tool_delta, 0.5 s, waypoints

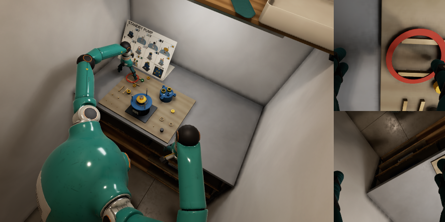R 123 786 296, 0 100 0, -49 0 87, 126, tips 0 -75 146, 12 74 147, -12 74 147. L -171 1103 1082, 1 100 0, 86 -1 -51, 120, tips 0 69 147, 12 -68 148, -12 -68 148. Base. Camera 1145, 9 82 57, 99 -11 0

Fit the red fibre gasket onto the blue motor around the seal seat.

L500507495500500471490t500493499i500506499m500506499 B500500500
